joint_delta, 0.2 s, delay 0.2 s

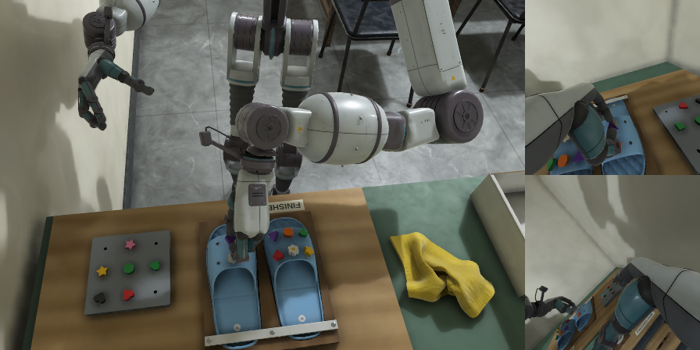R joints -37 13 31 134 107 -33 0, 333 -327 160, 53 81 -25, 84 -53 9, 119, tips 21 -14 152, 30 130 154, 6 130 155. L joints 55 29 -64 116 10 -89 92, 638 -23 113, 17 -25 -95, -94 -35 -7, 6, tips 24 -39 133, 27 -75 135, 9 -55 79. Torso joints 539. Base. Camera 979 40 875, -56 -2 -83, -10 99 4

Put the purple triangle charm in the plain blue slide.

R502502500499500501502500i500500500 L442601513555493644500494t500495498i501504498m500501501 B500500500
